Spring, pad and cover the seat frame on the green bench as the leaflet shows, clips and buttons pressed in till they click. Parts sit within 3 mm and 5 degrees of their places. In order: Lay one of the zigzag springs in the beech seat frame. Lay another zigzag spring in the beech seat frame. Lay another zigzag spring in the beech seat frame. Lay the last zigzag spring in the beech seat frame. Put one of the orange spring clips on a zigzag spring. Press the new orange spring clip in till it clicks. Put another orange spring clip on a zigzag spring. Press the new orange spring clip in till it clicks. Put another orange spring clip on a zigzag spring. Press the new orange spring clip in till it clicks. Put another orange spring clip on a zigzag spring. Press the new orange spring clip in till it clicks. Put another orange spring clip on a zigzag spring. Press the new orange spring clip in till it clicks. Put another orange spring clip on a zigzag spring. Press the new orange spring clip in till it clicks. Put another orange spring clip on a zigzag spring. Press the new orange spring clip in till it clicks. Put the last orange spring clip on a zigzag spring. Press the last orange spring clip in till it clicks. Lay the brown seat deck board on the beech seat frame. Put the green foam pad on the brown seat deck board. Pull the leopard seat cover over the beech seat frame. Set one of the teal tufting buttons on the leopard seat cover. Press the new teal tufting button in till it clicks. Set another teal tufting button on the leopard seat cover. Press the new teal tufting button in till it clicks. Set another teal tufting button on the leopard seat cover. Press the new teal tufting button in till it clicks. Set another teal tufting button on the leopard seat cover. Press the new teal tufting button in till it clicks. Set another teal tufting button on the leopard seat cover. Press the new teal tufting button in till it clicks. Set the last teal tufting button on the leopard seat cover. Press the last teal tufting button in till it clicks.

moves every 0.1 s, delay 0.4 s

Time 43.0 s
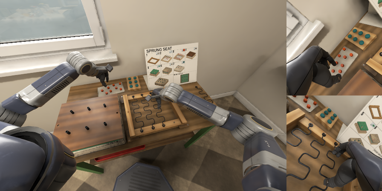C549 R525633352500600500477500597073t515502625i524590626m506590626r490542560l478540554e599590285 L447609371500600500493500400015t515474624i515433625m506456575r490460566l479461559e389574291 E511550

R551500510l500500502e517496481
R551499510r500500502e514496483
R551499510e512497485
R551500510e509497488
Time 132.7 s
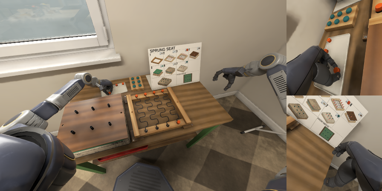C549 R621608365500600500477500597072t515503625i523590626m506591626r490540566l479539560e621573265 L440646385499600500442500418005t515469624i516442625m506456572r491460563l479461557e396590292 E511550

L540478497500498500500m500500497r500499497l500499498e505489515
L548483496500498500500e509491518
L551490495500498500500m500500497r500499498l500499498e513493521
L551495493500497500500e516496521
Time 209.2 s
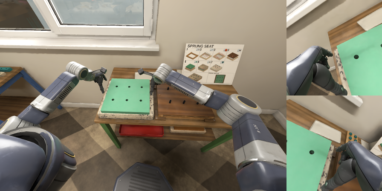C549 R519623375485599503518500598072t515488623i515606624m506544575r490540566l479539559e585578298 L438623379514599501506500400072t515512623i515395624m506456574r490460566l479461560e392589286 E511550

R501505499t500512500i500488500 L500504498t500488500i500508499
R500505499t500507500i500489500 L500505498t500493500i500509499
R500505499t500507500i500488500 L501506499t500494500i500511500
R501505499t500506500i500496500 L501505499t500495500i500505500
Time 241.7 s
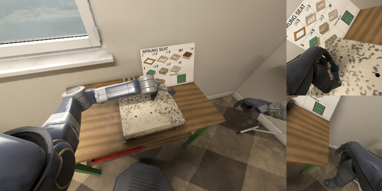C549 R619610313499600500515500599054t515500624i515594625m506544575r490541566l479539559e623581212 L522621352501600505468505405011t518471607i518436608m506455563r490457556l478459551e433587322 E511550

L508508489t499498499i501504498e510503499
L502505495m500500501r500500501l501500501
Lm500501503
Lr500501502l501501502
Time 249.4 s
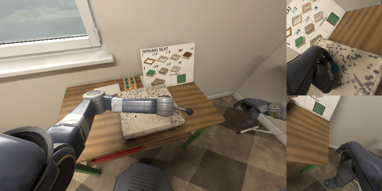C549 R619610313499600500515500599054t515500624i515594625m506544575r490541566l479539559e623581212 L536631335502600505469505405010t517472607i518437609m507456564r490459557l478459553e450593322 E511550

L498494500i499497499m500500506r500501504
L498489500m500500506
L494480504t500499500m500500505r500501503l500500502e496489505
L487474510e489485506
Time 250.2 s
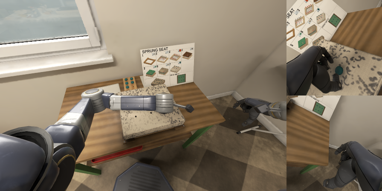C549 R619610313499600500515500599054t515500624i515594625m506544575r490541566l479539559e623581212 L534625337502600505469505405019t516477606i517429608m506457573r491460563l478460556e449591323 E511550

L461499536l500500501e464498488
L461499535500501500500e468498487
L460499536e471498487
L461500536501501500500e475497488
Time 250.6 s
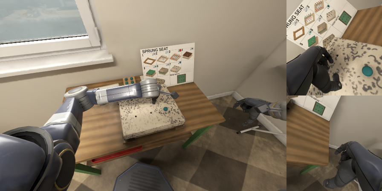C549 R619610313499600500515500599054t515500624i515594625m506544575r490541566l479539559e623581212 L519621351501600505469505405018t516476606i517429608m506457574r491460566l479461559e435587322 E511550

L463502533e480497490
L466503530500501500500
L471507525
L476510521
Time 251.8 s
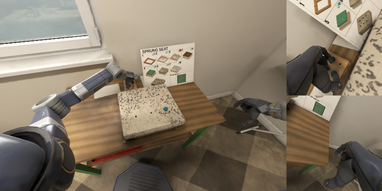C549 R619610313499600500515500599054t515500624i515594625m506544575r490541566l479539559e623581212 L481630389501600505465505407018t516476606i517429608m506457574r491460566l479461560e411588310 E511550

L494503504
hold
L500499499
hold
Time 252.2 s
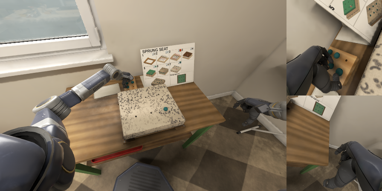C549 R619610313499600500515500599054t515500624i515594625m506544575r490541566l479539559e623581212 L474636395501600505465505407018t516476606i517429608m506457574r491460566l479461560e411589309 E511550

L500501499
L499507500
L499513500
L499515499
L499515499e502503499
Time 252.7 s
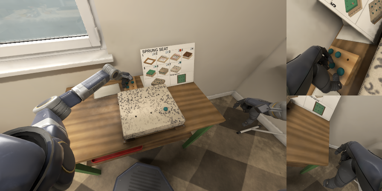C549 R619610313499600500515500599054t515500624i515594625m506544575r490541566l479539559e623581212 L473637396501600505465505407018t516476606i517429608m506457574r491460566l479461560e411590309 E511550

L499511499
L500507499
L500504499
hold
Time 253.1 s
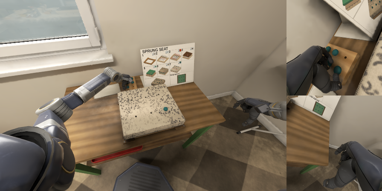C549 R619610313499600500515500599054t515500624i515594625m506544575r490541566l479539559e623581212 L473643396501600505465505406018t516476606i517429608m506457574r491460566l479461560e412592309 E511550

hold
hold
Lt501495500i501505500
L499500499
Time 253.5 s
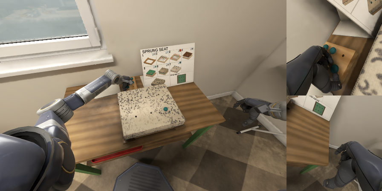C549 R619610313499600500515500599054t515500624i515594625m506544575r490541566l479539559e623581212 L473646396501600505465505406018t516476606i517429608m506457574r491460566l479461560e413593308 E511550

Li501505500
Li500505500
Lt500503500i500501500
Lt500501499i500502499r500500499l500500499
Lt500497498i501503498m500500497r500500497l501500497
Lt500495498i501505497
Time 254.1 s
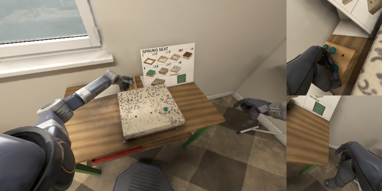C549 R619610313499600500515500599054t515500624i515594625m506544575r490541566l479539559e623581212 L473646396501600505465505407012t517472606i518434608m506457574r491460566l479461560e413593308 E511550

L499496500m500500497r499500497l501499497
L499493500t500495499i501507498m500500497r499500497l501500497
L500491499t500496499i501506499m500500497r500500497l500500498
L500491499t500498499i500504499m500500497r500500497l500500498
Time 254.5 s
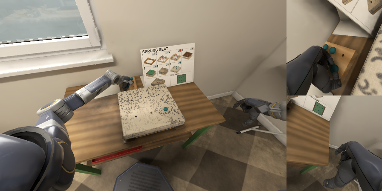C549 R619610313499600500515500599054t515500624i515594625m506544575r490541566l479539559e623581212 L473646396501600505465505406011t517472606i518436607m507457572r491460564l479461558e413593308 E511550

L499490499m500500497l500499498
L499490499t500499499m500499498r500499499
L500489499499501500500r500498499
L500486499
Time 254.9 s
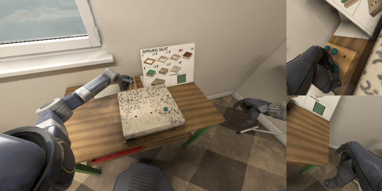C549 R619610313499600500515500599054t515500624i515594625m506544575r490541566l479539559e623581212 L473644396501600505465505407010t517472607i518436608m507457569r490460561l479461555e412592309 E511550

L502484496500500500500
L504482491
L511479481e494493499
L518477471500499500500e493494498
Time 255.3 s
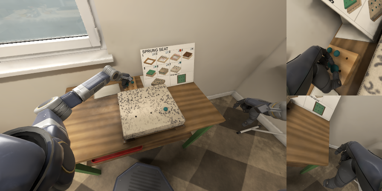C549 R619610313499600500515500599054t515500624i515594625m506544575r490541566l479539559e623581212 L473639396501600504464505407011t518472607i518436608m507456566r490458559l479460553e412590309 E511550

L522478464e495497498
L524479461500499500500t500498498i501504498l500500501e498498499
L526483459t500497498i501505498l500499500e501499501
L527489457499499500500m500500499r500500499l500499499e504501503
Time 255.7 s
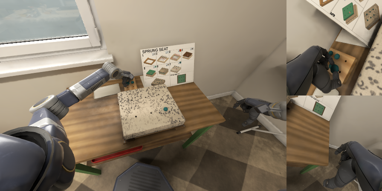C549 R619610313499600500515500599054t515500624i515594625m506544575r490541566l479539559e623581212 L476632392501600505464505407011t518472607i518436608m507456566r490458559l479460553e410588309 E511550

L527494456t500496498i501506497m500500498r500499498e508504505
L527497456500499500500i501507497l500499498e511505506
L528499456t499495498m500499498r499499498e515506508
L528500455499499500500e519506510
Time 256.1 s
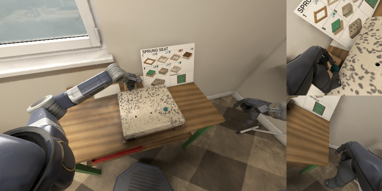C549 R619610313499600500515500599054t515500624i515594625m506544575r490541566l479539559e623581212 L488622373501600505466505406011t518471606i518436608m507456566r490458559l479459553e409587309 E511550

L527500455e523505512
L527501456e527505513
L524503461500499500500e528506512
L519505468
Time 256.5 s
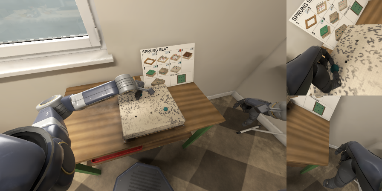C549 R619610313499600500515500599054t515500624i515594625m506544575r490541566l479539559e623581212 L500621353502600505468506406011t518471607i518436608m507455563r490457556l478458551e413589311 E511550

L512508479
L507508488t500496497i501506497
L502505495t500497498
Lt500499499i501504499
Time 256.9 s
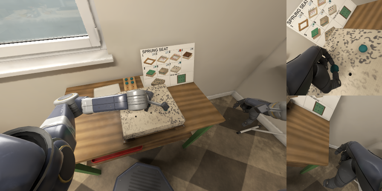C549 R619610313499600500515500599054t515500624i515594625m506544575r490541566l479539559e623581212 L511622334501600505469505405011t517471607i518436608m507455563r489457556l478458551e424592316 E511550

L499500499m500501502r500501502l501501501
Lm500501503l501501502
Lr500501502
hold
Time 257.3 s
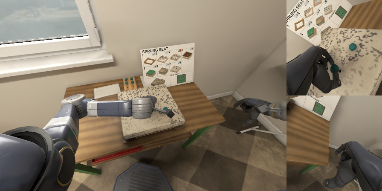C549 R619610313499600500515500599054t515500624i515594625m506544575r490541566l479539559e623581212 L514625330501600505469505405011t517471607i518436608m507455563r489457556l478458551e430594317 E511550

L500501499
L500503498
L499505498
L499507499
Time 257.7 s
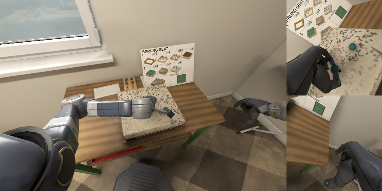C549 R619610313499600500515500599054t515500624i515594625m506544575r490541566l479539559e623581212 L514625330501600505469505405011t517471607i518436609m507456566r490458558l479459553e430594317 E511550

L499508500
L499507500
L499505499
L499504499
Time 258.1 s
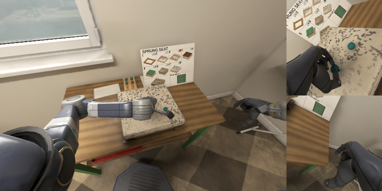C549 R619610313499600500515500599054t515500624i515594625m506544575r490541566l479539559e623581212 L514627329501600505469505405011t517471607i518436609m507456566r490458558l479459553e430595316 E511550

L499504499
hold
Lt500498499i500505497l500500501
hold
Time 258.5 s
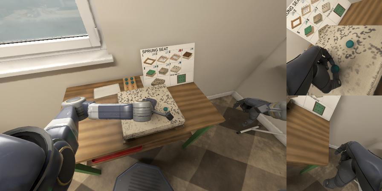C549 R619610313499600500515500599054t515500624i515594625m506544575r490541566l479539559e623581212 L514630330501600505469505405010t517471607i518437609m507456566r490458558l479459553e429596315 E511550

Lt500497499i501506497m500500499r500499499l500500499
Li501505498
L499501499t500499500i500502500r500500499l500500499
Lt500501500i500499500m500500501r500501501l500500501
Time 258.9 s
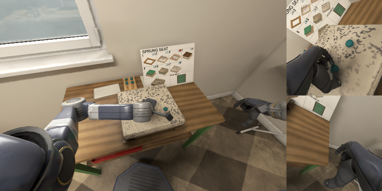C549 R619610313499600500515500599054t515500624i515594625m506544575r490541566l479539559e623581212 L514631330501600505469505405011t517471606i518436609m507456566r490458559l478459553e429597315 E511550

Lt500503500i500498500m500500501
Lt500504501i500496500
L499499500t499505500i499495500
L499497500t499503500m500500502r500500502l501500501
L498494500m500501505r500502503l500500502
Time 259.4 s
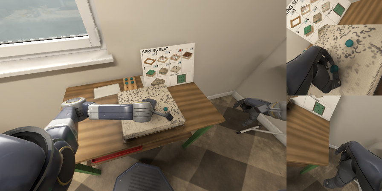C549 R619610313499600500515500599054t515500624i515594625m506544575r490541566l479539559e623581212 L514631330501600505469505405011t517471606i517436608m507456565r490458558l478459553e429597315 E511550

L498493500m500500505r500502503l500500503e500494503
L499492503t500499500m500500505r500502503l500500502
L501491505r500500502l500500502
L502493509m500500502r500500502
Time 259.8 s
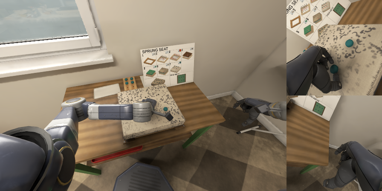C549 R619610313499600500515500599054t515500624i515594625m506544575r490541566l479539559e623581212 L514631330501600505469505405019t517477607i517430608m507456566r490458559l478459554e429597315 E511550

L502497511m500500501r500500502
L502500509r500500502l501500501
L501503505r500499502l501502502
L500506501
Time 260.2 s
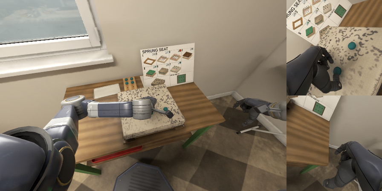C549 R619610313499600500515500599054t515500624i515594625m506544575r490541566l479539559e623581212 L514628331501600505469505405019t516476607i517430608m507456572r490461563l478459556e429595316 E511550

L499509499l500501501
L499510499
L498513499i500500499
L498515500t501502502l501500500e497503498
